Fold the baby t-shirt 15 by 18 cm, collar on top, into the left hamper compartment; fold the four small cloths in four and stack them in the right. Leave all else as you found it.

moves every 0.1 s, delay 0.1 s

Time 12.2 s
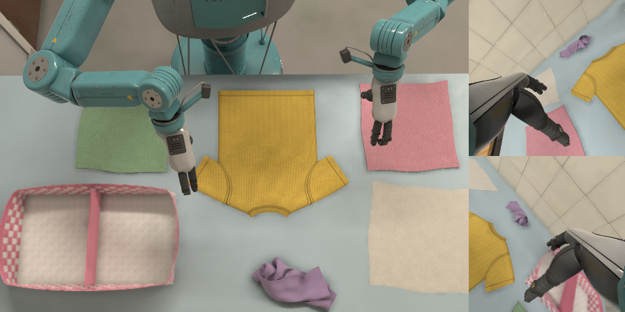C576 R470756311500600500518500402096t515488623i521606624m504606625e400734353 L577765340500600500482500598096t515512623i521394624m504394625e615751413

hold
B499505496
B496517486
B493532474
B491544465
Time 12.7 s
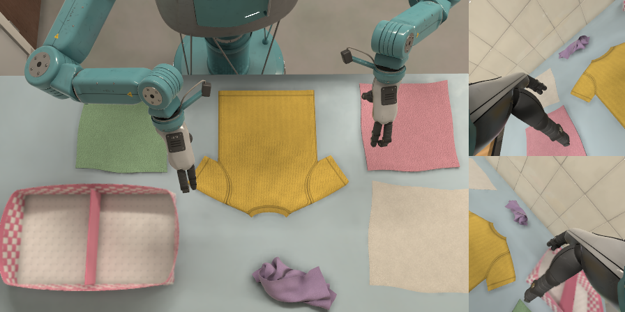C576 R470756313500600500515500401096t515488623i521606624m504606625e401734356 L577765339500600500485500599096t515512623i521394624m504394625e617751411

B490550460
B490549460
B491542465
B494530475
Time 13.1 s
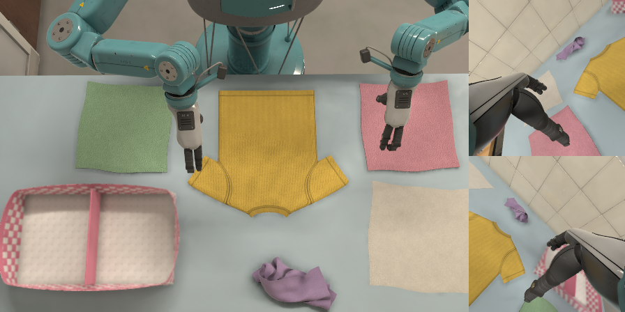C576 R475756324500600500503500400096t515488623i521606624m504606625e410734375 L585765337500600500497500600096t515512623i521394624m504394625e631751404

B497515488
hold
hold
hold
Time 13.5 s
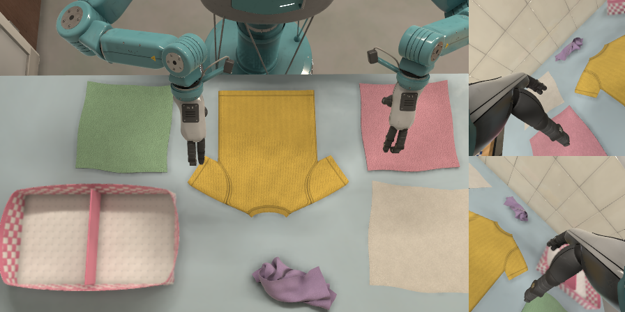C576 R476756327500600500499500400096t515488623i521606624m504606625e414734381 L586765336500600500501500600096t515512623i521394624m504394625e637751400

hold
hold
hold
R503501502500498500500t500501500i500499500m500499500 L499502499500502500500t500499500i500501500m500501500
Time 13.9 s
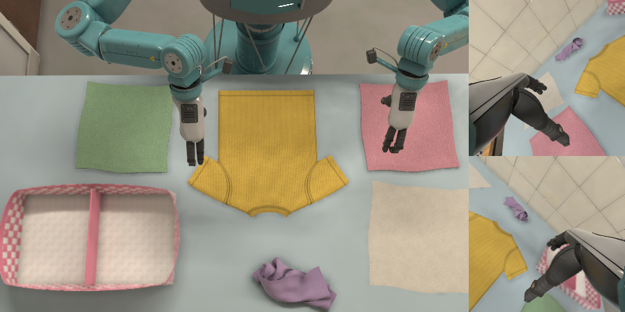C576 R476756327500600500499500400096t515488623i521606624m504606625e414734381 L586765336500600500501500600096t515512623i521394624m504394625e636751401

R508503503500495500500t500506501i500494501m500493500 L498504498500504500500t500494501i500506501m500507500
R513505505500493500500t500511501i500489501m500488500 L497505496500506500500t500489501i500511501m500512500
R516507507500491500500t500515501i500486501m500488500 L496507495500508500500t500485501i500514501m500512500
R520508509500488500500t500513500i500488500m500488500 L495509494500510500500t500487500i500512500m500512500
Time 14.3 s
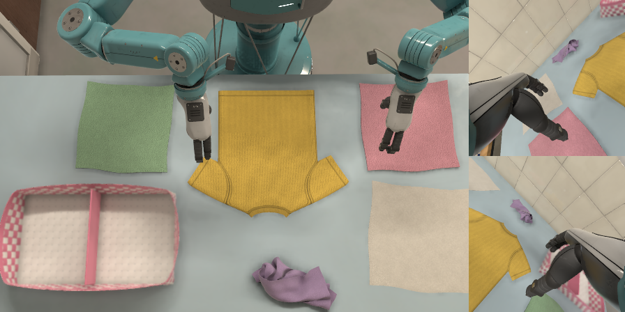C576 R481758329500600500509500400081t515499624i521594626m504595625e415735381 L585767334500600500509500600081t515501624i521406626m504405625e636752401

R524509511500486500500t500512500i500489500m500488500 L494511493500512500500t500488500i500511500m500512500
R527511513500485500500t500512500i500489500m500488500 L493512491500514500500t500487500i500511500m500512500
R528513514500483500500t500513500i500488500m500488500 L492513490500515500500t500487500i500512500m500512500
R529514514500482499500t500511500i500488500m500488500 L492513490500515500500t500489500i500512500m500512500
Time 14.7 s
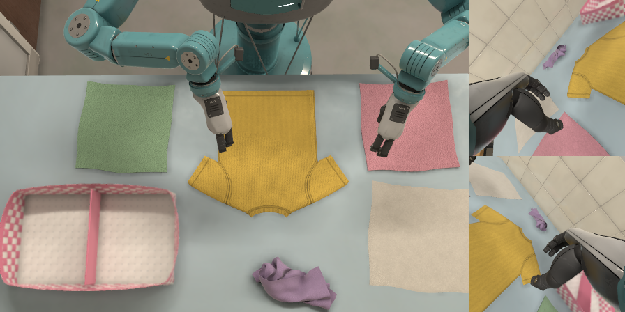C576 R492763334499600500531500405051t515514624i521580626m504581625e419739379 L582772331500600501529499596050t515485625i521420626m504419625e635753401

R529514514500483499500t500510500i500488500m500488500 L492513491499515500500t500499500i500501500m500504500
R529515515500483500500t500508500i500494500m500495500 L492513491499516501500t500494499i500505499m500502499
R529515515500483500500t500502500i500496500m500495500 L492514491500516501500t500501500i500503500m500502500
R528515515500483499500t500503500 L492514490500515500500t500497500i500505500m500505500
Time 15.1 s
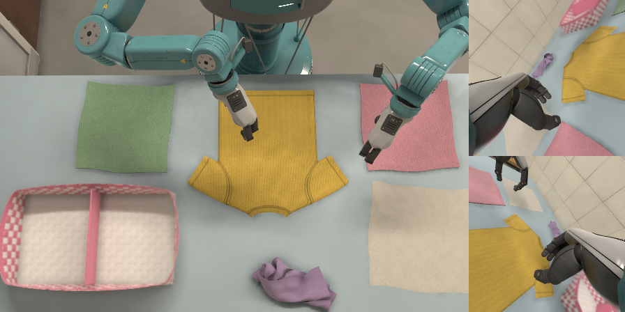C576 R504769340500600500554500416031t515524625i521569626m504571625e423743378 L578778327500600500550500586038t515479624i521427625m504425625e633755399

R527516515500483499500t500504499i500495499m500497499e511507497 L492513490500515500500t500497500
R527516515500482500500t500501500i500499500m500499500 L492513491500516500500t501488498i500507498m500503499
R528516515500482500500t500501500 L492513491500516500500t500499500i500501500m500501500
R527517516501483500500 L492513490499515500500t500496500i500503500m500502500
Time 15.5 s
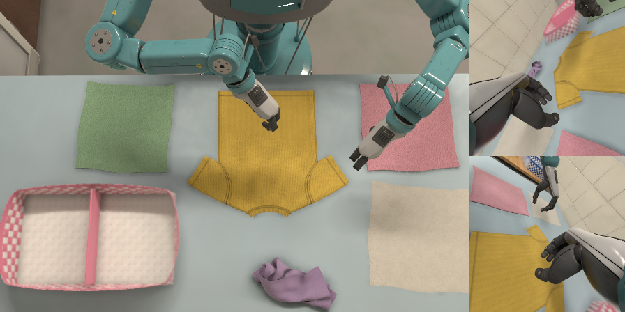C576 R515775346500600500572500431026t515526624i521566625m504568625e427745377 L575783323500600501567500574027t516473623i521433624m504430625e630757397

R526517516501483500500 L492514490499515500500t499504501i500497501m500500501
R526517516500484499500 L492514491500515500500
R526518517500484499500 L492513491500515500500m500499500
R526519517500483499500 L492513491500516500500
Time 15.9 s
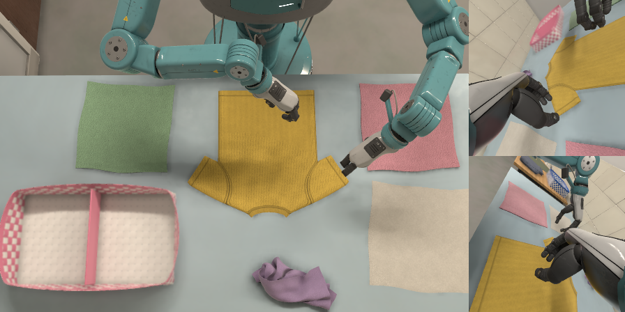C576 R526782353500600500587500451026t515526624i521567626m504568625e434750375 L572789319500600500582500558031t515476624i521431625m504430626e625758393

R526519517500483500500 L492514490500516500500
R525520517500483500500 L492513490500515500500
R525520517500484500500 L492513491500515500500
R523518516500485499500 L493512492499514500500
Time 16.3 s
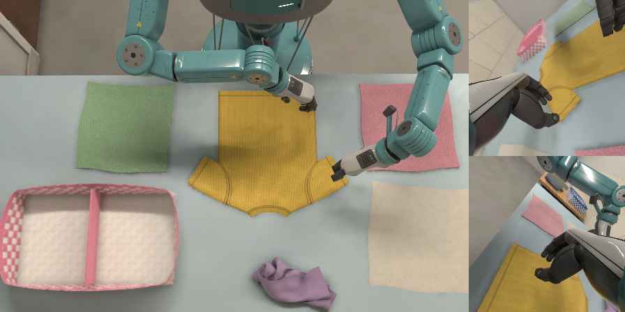C576 R537791360500600500597500474026t515526624i521567626m504568625e442754374 L568794315500600500593500537032t515477624i521430625m504430625e618758387

R520517515500486499500 L494511492499513500500
R517515513500488500500 L495509493500511499500
R514512511500491500500 L495508494500509499500
R510510508500493500500 L496506496500507500500
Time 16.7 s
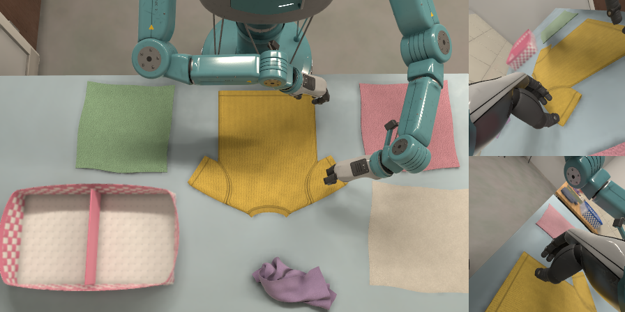C576 R546798366500600500600500493026t515526624i521567626m504568625e450757375 L566799312500600500598500519032t515477624i521430625m504430625e610757381

R507507506500495500500 L497504497500505500500
R504503503 L498502498
hold
L500500500500500500500
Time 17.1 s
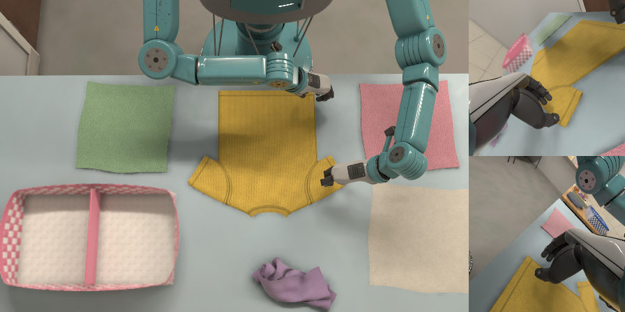C576 R548800368500600500600500499026t515526624i521567626m504568625e453758375 L565800311500600500599500513032t515477624i521430625m504430625e607756379

hold
R500502500 L500501500
R500508500 L500507500
R499514500 L500514500
R499517500499499501500e499504502 L500517500
R499516500e500503501 L501516500
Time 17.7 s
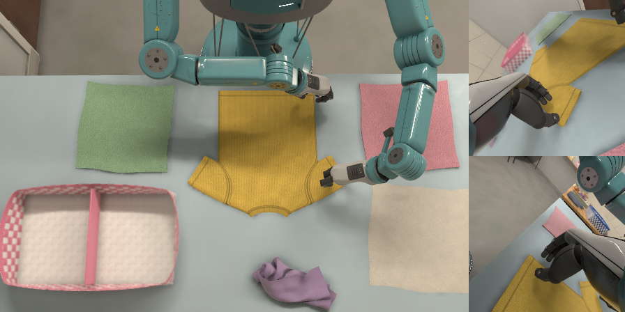C576 R548804368500600500600500499026t515526624i521567626m504568625e453760376 L564804311500600500599500513032t515477624i521430625m504430625e605757379

R500510500 L501510500
hold
hold
hold
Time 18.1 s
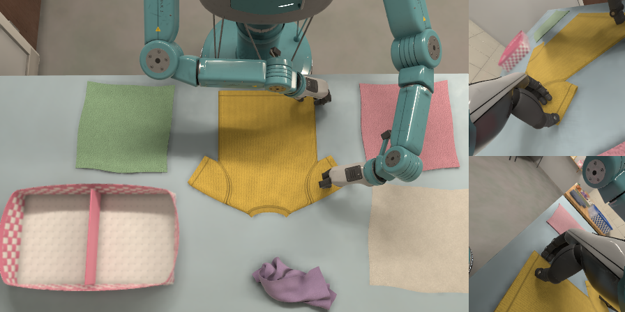C576 R548808368499600499600501500026t515526624i521567626m504568625e453761376 L565808311500600500599500513032t515477624i521430625m504430625e605758379

L500501500
R499501500 L500502500
R499502500 L500503500
L500503500
R500501500501501501500 L500503500
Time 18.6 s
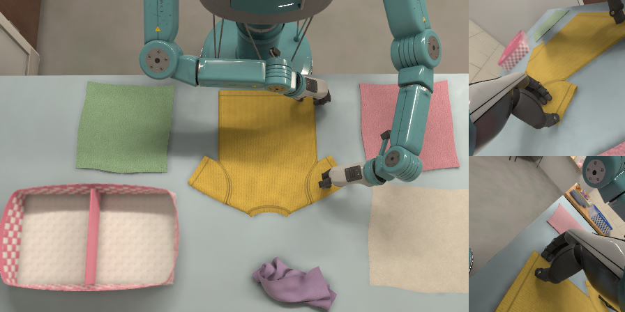C576 R548808368499600499600501500026t515526624i521567626m504568625e453761376 L565808311500600500599500513032t515477624i521430625m504430625e605758379

R500502500 L500503500
L500504500
Li500499500
L500503500
Rt500499500
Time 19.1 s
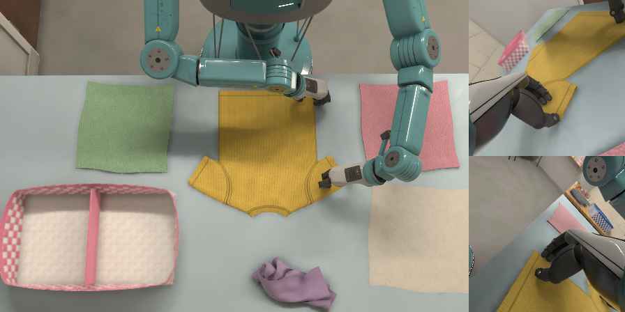C576 R548809368498600500600502499027t515526624i521567626m504568625e453761376 L565809311500600500599500514032t515477624i521430625m504430625e605758379

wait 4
Lm499499501
hold
hold
Rt501500500i500498500m500499500 Lt500499500m500501500
R499502499t500505500i500494500m500495500 L499503500t500495500i500504500m500505500
R498502499 L498503500
R498502500i500494500m500495500 L498504500t500495500i500504500m500505500
R498502500t500504500i500494500m500495500 L498503500t500495500i500504500m500505500
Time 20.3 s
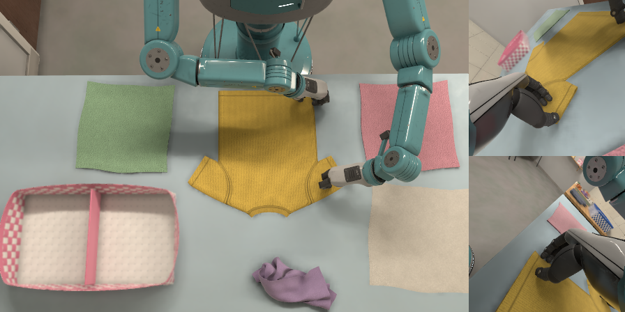C576 R547809368498600500600502499019t515529624i521562626m504563625e453761376 L564809311500600500599500513025t515474624i521433625m504434625e604758379

R498503500t500504500i500494500m500495500 L498503500i500504500m500505500
R497503499t500504500i500493499m500495500 L498504500t500496500i500504500m500505500
Rt501505500i500493499m500495500 L498504500t500496500i500504500m500505500
R498502499t501505500i500494500m500495500 L498503500t500495500i500504500m500505500
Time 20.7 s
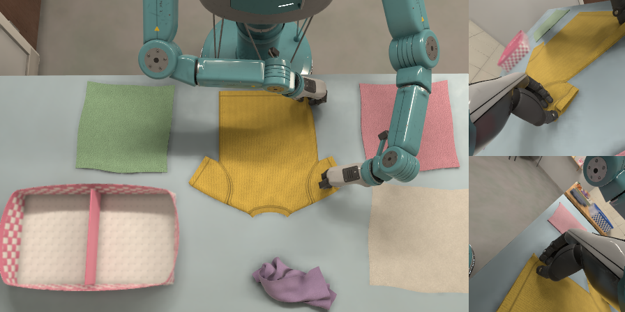C576 R546809368498600500600502499008t515533624i521554625m504557625e452761376 L563809311500600500599500513016t515470624i521438625m504439625e604758379

R498502499t500505500i500496500m500495500 L498504500t500495500i500504500m500505500
R497503499t500505500i500495499m500495500 L498504500t500495500i500504500m500505500
Rt500506500m500495500 L498503500t500495500i500504500m500506500
Rt500503500i500498500m500494500 Lt500495500i500504500m500506500
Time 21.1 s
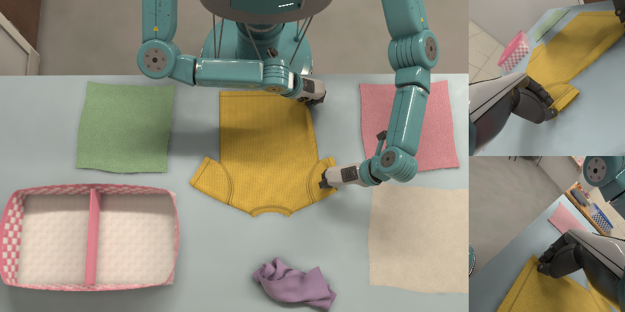C576 R546809368498600500600502499000t515537625i521551626m504552626e451761376 L562809311500600500599500513005t515465625i521443625m504445626e603758379

R499503500t501510497i499492497m500497498 Lt500494500i500504500m500506500
Rt502522492i498484493m501493496 Lt500494499i500505500m500506499
Rt504533485i497477489m501489494 Lt500494500i500505500
Rt504534484i498477488m501489494 Lt500498499i500506499
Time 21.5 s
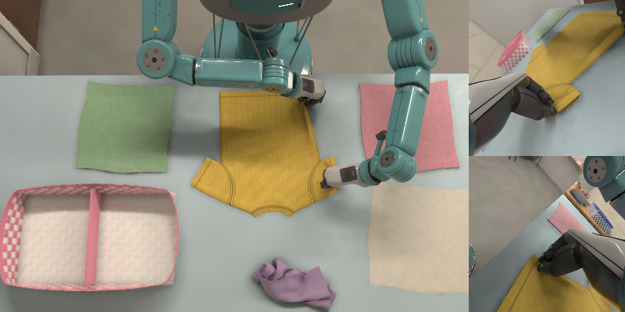C576 R546809368498600500600502499000t514537625i519550625m504550625e451761376 L562808311500600500599500513000t515462625i521447626m503450626e603758378

Lt500493498i500504499
Lt502481493i499512495m501508496
Lt503469487i498518491m502511494
Lt504464483i497522489m502512493
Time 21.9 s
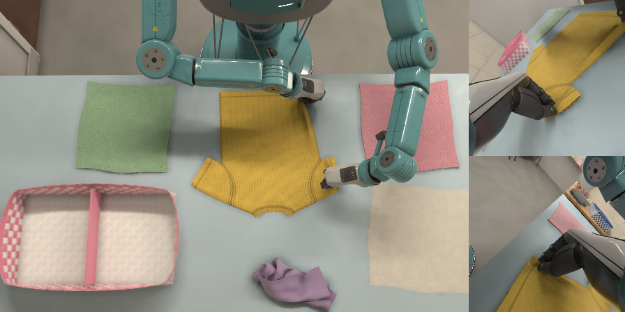C576 R545809368498600500600502499000t515538625i521550625m508551626e451761376 L562808311500600500599500513000t515462625i521448626m503452626e603758378

hold
hold
hold
hold
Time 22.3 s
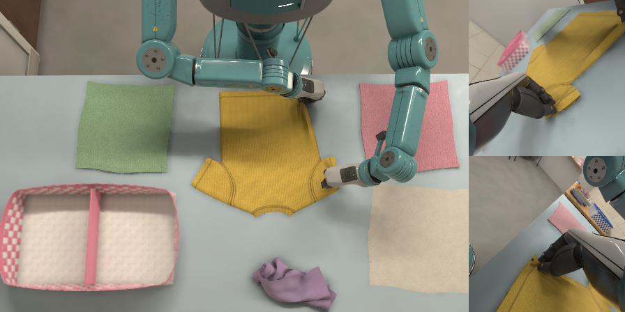C576 R545809368498600500600502499000t515538625i521549625m508550626e451761376 L562808310500600500599500513000t516460625i522448626m504452626e603758378

hold
Lm501512493
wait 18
R500502500 L501501500
R499501500500500499500 L500499500
R499500500500500497500 L499495500
R499498500500500497500 L498491500500501499500
R498497500500499496500 L497488500
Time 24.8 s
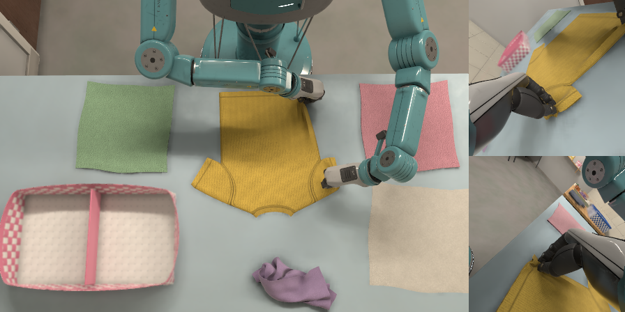C576 R545808368501600500600499499000t515538625i521549625m508550626e450762377 L562806311501600500599499513000t516460625i522448626m504452626e603758378

R497496500500499496500 L495487500500501499500
R496495500500500495500 L491485499
R495494500500500494500 L488485499501501499500
R494494500500500494500 L485485500501501498500
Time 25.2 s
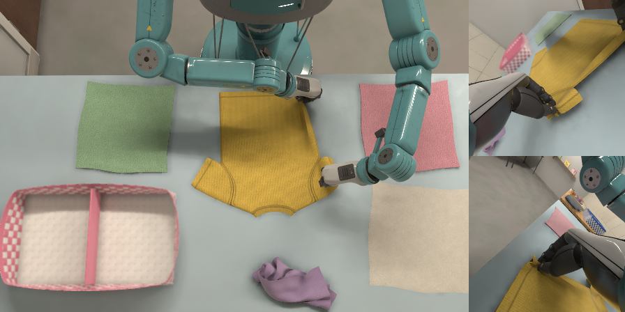C576 R544806368508600500600492500000t515538625i521549625m508550626e445762378 L558800310502600500599498512000t516460625i522448626m503452626e602755377

R494495500500500495500 L482486500500501498500
R493496500500500495500 L480488500500501498500
R492496499500500494500 L480489499500501499500
R491496499500500494500 L478491499500501499500
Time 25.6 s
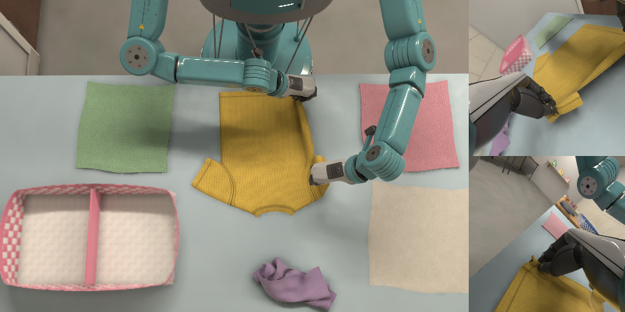C576 R542804368515599500599485500000t515538625i521549625m508550626e441763380 L551795310505600501599495510000t516460625i522448626m503452626e599754375

R491497500500499495500 L477494499500501499500
R492498500501500495500 L475496499500502499500
R491499500500500494500 L475498499500502498500
R491500500500500494500 L476500499
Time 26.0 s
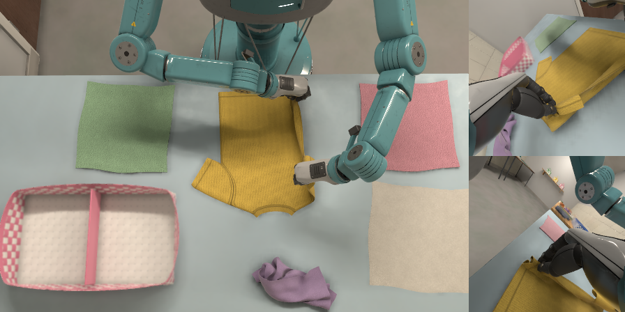C576 R538803368523597500597477500000t515538625i521549625m508550626e435764382 L541793310506600501599494508000t516460625i522448626m503452626e593751372

R491501499500500495500 L476502499500501499500
R492501499500500495500 L478505500500501499500
R492502500500500494500 L479506500500501498500
R493502500501499494500 L480508499500501498500
